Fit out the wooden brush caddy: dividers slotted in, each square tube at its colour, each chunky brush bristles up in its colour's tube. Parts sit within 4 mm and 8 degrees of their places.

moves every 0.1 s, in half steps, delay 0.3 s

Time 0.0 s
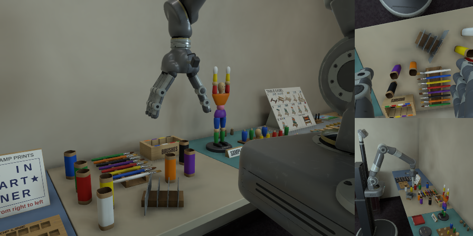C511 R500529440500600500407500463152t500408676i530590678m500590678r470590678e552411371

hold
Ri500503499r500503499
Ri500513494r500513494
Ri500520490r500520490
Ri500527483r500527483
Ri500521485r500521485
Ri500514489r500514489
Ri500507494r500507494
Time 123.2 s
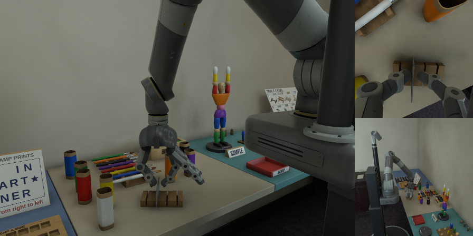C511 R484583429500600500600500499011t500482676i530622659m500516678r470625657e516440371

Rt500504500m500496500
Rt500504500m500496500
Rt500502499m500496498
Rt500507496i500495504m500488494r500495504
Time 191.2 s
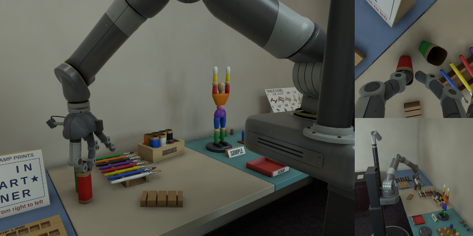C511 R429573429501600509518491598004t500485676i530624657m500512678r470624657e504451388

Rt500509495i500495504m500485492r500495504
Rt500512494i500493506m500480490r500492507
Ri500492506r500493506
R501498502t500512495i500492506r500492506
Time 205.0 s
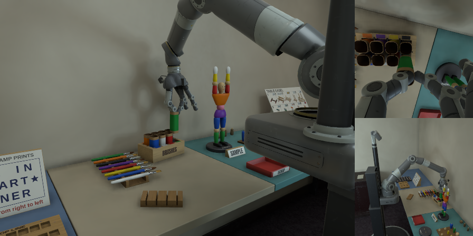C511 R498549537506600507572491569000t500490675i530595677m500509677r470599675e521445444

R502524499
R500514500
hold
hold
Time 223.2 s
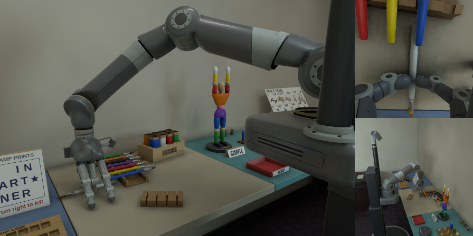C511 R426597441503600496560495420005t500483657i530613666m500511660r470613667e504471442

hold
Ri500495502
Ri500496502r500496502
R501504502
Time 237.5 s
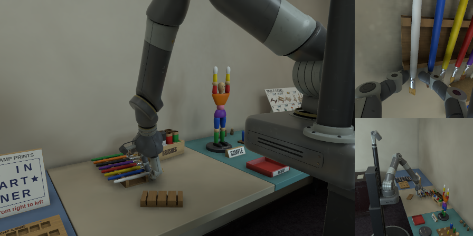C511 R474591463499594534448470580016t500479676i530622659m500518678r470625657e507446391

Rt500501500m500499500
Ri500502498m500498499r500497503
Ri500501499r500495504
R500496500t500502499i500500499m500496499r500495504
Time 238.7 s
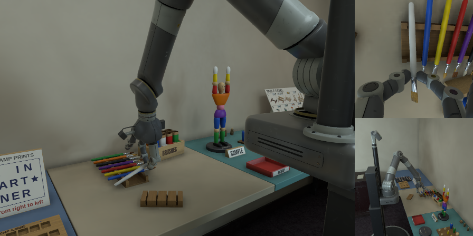C511 R472579462497597523447479582008t500483676i530618663m500514678r470618663e514436398

R482474490488498500500
hold
hold
hold
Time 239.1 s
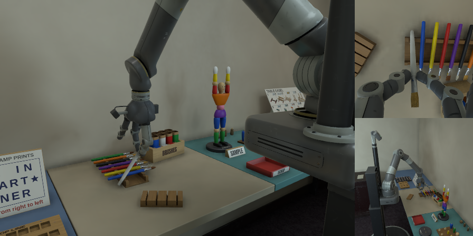C511 R466567458495600509446490584008t500483676i530618663m500514678r470618663e521430403

R490494492506500491500
R479486485513500482500t500503499i500501499m500496498r500499501
R466482477517500475500m500495498r500497502
R462482474521500470500i500499500
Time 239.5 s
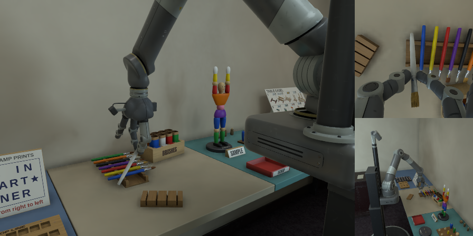C511 R465566458496600507445492583008t500483676i530618663m500514678r470618663e521430404

R461484473524502468500t500504499
R460482471524500468500i500501499m500496499r500496503
R461472473523500469500
R465462479519500471500
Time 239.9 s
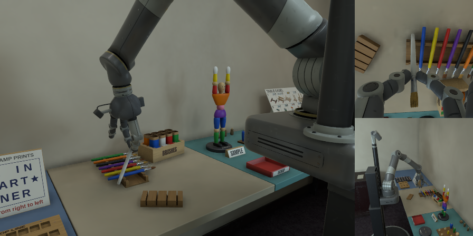C511 R460562454510598516444492583007t500483676i530616664m500514678r470616665e513438391

R484456505511496481500
R509456537506490491500
R533452574504482495500
R545454597504476495500
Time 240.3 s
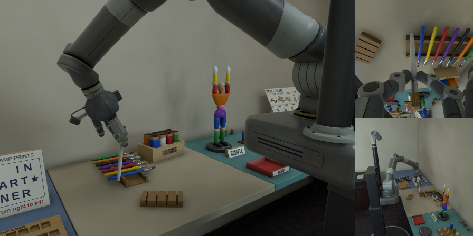C511 R451555448535588534443491581007t500484676i530612668m500514678r470611668e505452381

R547456607504472495500e527456523
R549458606504470495500e528458522
R550460608505468497500
R551462610507466496500
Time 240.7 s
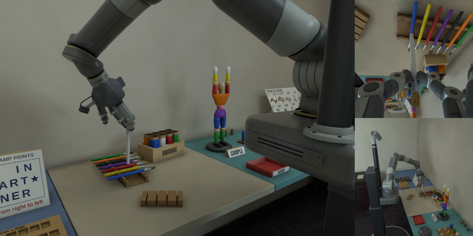C511 R456545463534584542432491573007t500484676i530612668m500514678r470611668e508446385

R551464610507468496500
R550468611505468497500
R547472607506472498500
R546478601506476498500
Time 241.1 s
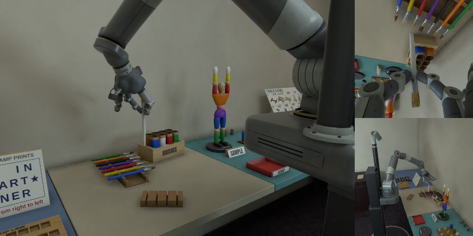C511 R467537487526582552416492554007t500484676i530612668m500514678r470611668e515436391

R535490577504484500500
R523502551503490501500
R511504524
hold
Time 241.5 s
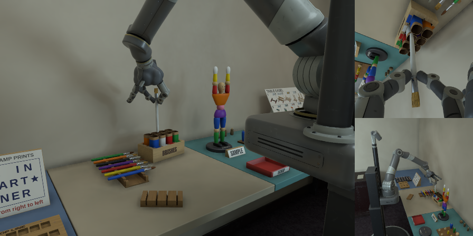C511 R478530511515579559406492534007t500484676i530612668m500514678r470611668e521429402

hold
hold
hold
R501522502495500503500t500502499
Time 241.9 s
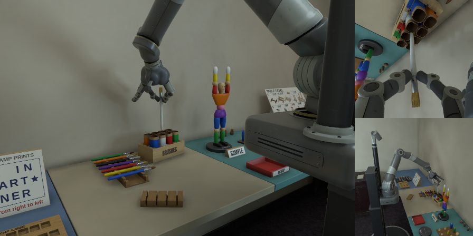C511 R481531518512579561405492530007t500484676i530612668m500514678r470611668e522429406

R501546502492498505500i500505496r500501499
R501562502t500501500i500506495m500496499
R500570500498500501500m500497499r500503498
R499576498i500507495r500503497
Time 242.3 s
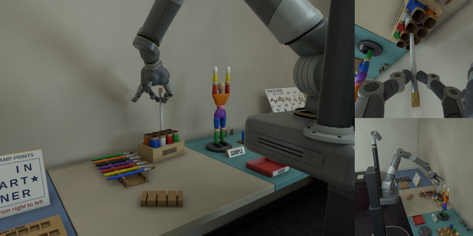C511 R481532518512579560405491530007t500484676i530612667m500514678r470611668e522429407

R500576500t500502499r500503497
R503566501i500507495r500503498
R502552499r500503498
R499534498r500502499
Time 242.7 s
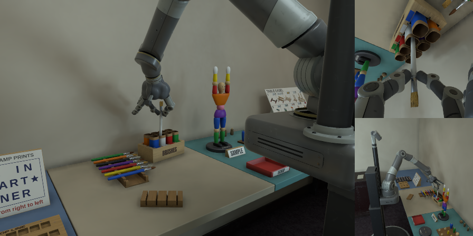C511 R480548518511581558405491530008t500483676i530613667m500514678r470613666e516435410

R500522500r500501499
Ri500499500
hold
Ri500499501
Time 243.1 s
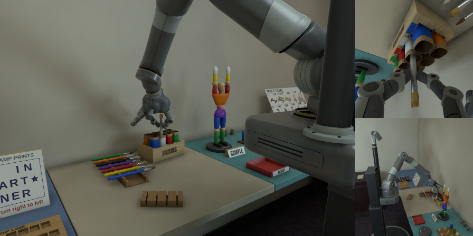C511 R481560518510581558405491530008t500483676i530619662m500514678r470617664e511441412

R500500500
Rt500501499m500498499
Rt500501500i500499500m500499500
Rt500499500m500501500
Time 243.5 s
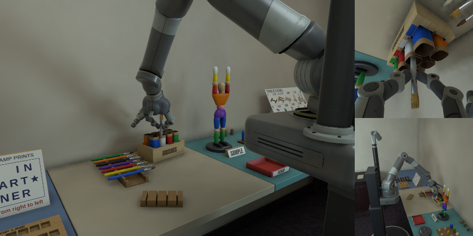C511 R481561518510581558405491530008t500483676i530619662m500514678r470617663e510442412

Rt500498500m500502500
Rt500496500m500504500
Rt500495500m500505500
Rt500493500i500504498m500507500r500503497
Ri500505496r500505496
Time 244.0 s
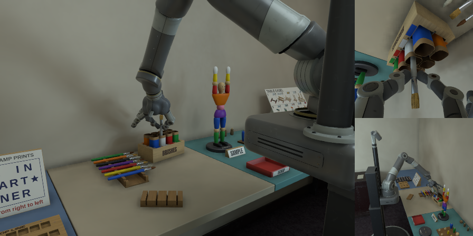C511 R481561518510581558405491530010t500482676i530617662m500515678r470617663e510442412

Ri500505496r500506496
Rr500504497
Rr500502498
Ri500501499r500501499
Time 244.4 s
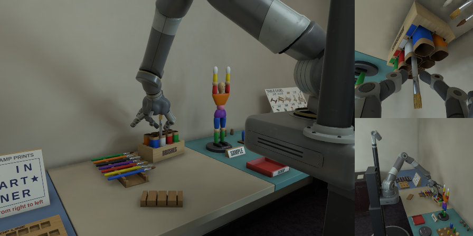C511 R481561518510581558405491530023t500476676i530621660m500522678r470620661e510442412

R500496500
R500478500
R500460500e514480489
R502446499
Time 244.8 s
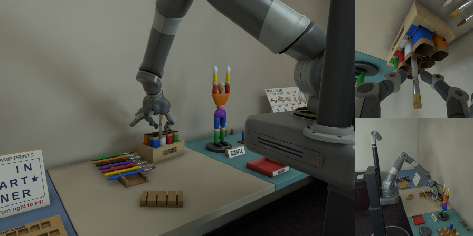C511 R481561519510581558405491530025t500475676i530624657m500523678r470624657e510442412

R500442500
R503444501
R500454500
R500472500
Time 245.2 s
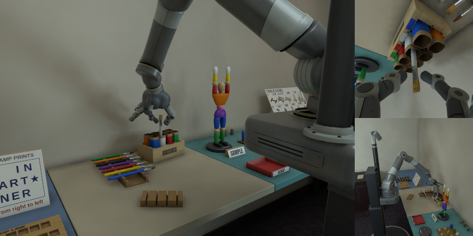C511 R481555518510581558405491530025t500475676i530624657m500523678r470624657e513438410

hold
hold
hold
R494502480497504502500t500504500m500496500
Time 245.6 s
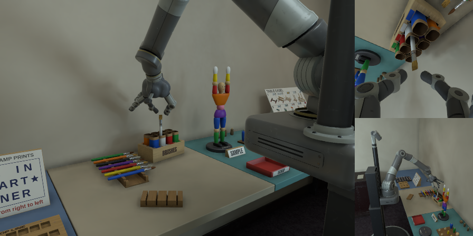C511 R481544518510581558405490530025t500475676i530624657m500523678r470624657e518433409

R488508455494510506500t500502500i500499501m500497499r500498501
R484526427490518511500t500503500i500501500m500496500r500501500
R481544408486526516500i500499501m500497499r500499501
R479556400484534520500i500497503r500498502
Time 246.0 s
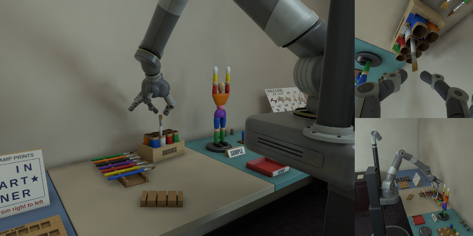C511 R480544515510582556406490532022t500476676i530624657m500522678r470624657e518432409

R476562396485538524500t500501500i500501499m500499500r500501500
R479566397484538527500m500500501
R479568400485536529500i500503497
R480572406488534526500
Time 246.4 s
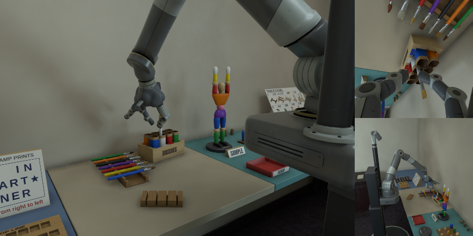C511 R475554495510588546417482553017t500478676i530621660m500518678r470623658e518433403

R484572415493530523500i500502498
R489560438496520517500i500504497
R495544466498512511500
R499524487i500502498
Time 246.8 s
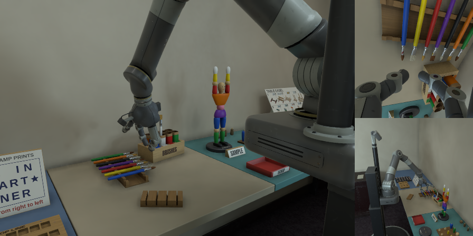C511 R471568475503593536437474573017t500478676i530622659m500519679r470625657e515435396

R498508497
R500500500498500501500
hold
R499500503
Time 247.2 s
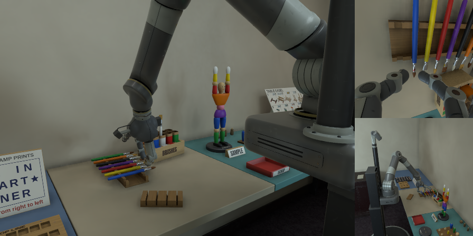C511 R469578466499594535449470580017t500478676i530625657m500519679r470625657e512439393

R498514508500496500500
R500530514
R500542519500496500500
R499544520
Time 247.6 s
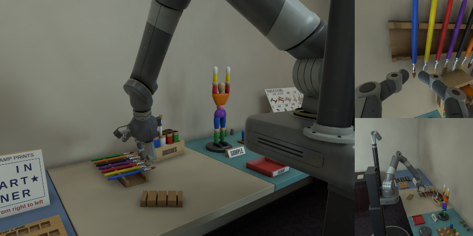C511 R469579466499594534448470580017t500478676i530625657m500519679r470625657e512439393

R500538514498498501500
R499526510
R500514504
R500504500500500500500
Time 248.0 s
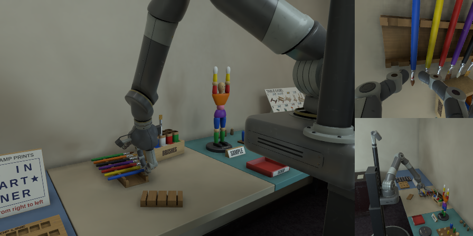C511 R469587470498594534446470579017t500478676i530625657m500519679r470625657e508444398

hold
hold
hold
Rt500505500m500494500
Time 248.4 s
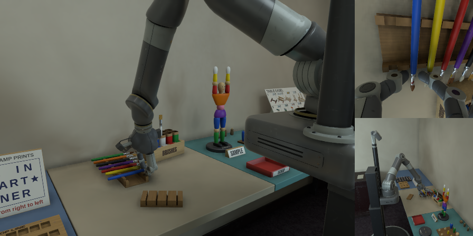C511 R469591471498594534446471579017t500478676i530625657m500518678r470625657e506446401

hold
R500498500t500505500m500494499
Rt500502500m500494499
Rm500498499
Rt500502499i500497503m500497499r500497503
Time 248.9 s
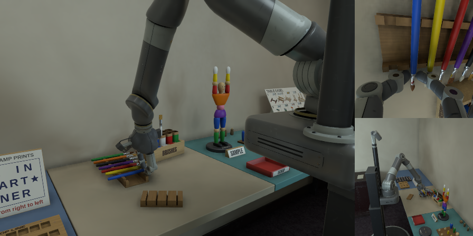C511 R469591471498594534446471579009t500482676i530625657m500514679r470625657e506446401

Ri500495504r500496504
hold
R500492500498500501500
R498476501494500502500i500498502
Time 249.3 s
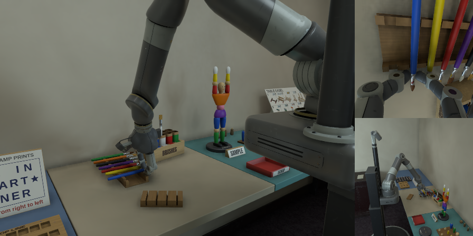C511 R469591471498594534446471579007t500482676i530624658m500513678r470624658e506446401

R497460499490498499500
R493448497486496500500
R488440493484498501500e536458527
R483438492482498502500e534464523
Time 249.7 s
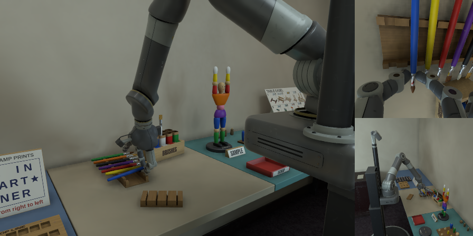C511 R469587471497595531446473580007t500482676i530620661m500513678r470621660e508444403

R475440487482498502500e532470524
R471444485481500500500
R470448483483500499500
R474458486486498500500
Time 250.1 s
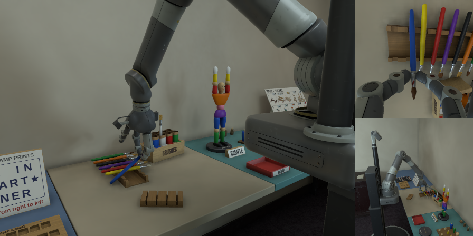C511 R466576469496598521444481581007t500482676i530618662m500513678r470621660e516435408

R484474489491498501500
R495490496496500500500
R497498499
hold
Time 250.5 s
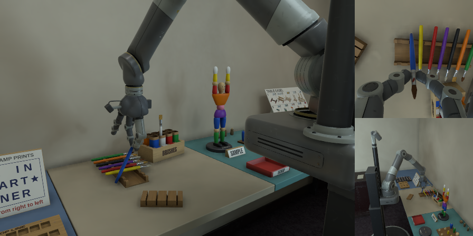C511 R460564465496600508444491582007t500482676i530618662m500513678r470621660e520431412

R500500500
R507506503503500501500
R514520507507500500500
R519530511509502499500
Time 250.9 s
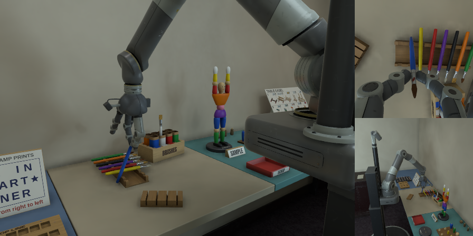C511 R459563465496600506444492582007t500483676i530618662m500513678r470621660e521431413

R523534514512502500500i500500499
R523536514512500500500
R521538510512500500500t500502500i500507494m500498500r500504497
R517540508513502499500t500504500m500496500
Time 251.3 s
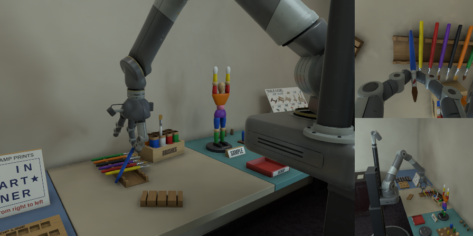C511 R462568467496599512444488582004t500483675i530618663m500511678r470621660e520431412

R514542507513502499500
R512542507512502500500t500504500
R513542506513502499500t500504500
R509542504514502500500t500504500m500499500
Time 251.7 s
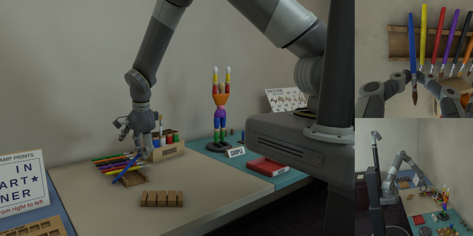C511 R466577469497598521445481581000t500486675i530624657m500508678r470623659e516435409

R504540500514502500500t500501500i500498502m500497499r500501499
R506530501i500496503m500496499r500499500
R503514501504500500500t500501499r500498501
Ri500497503
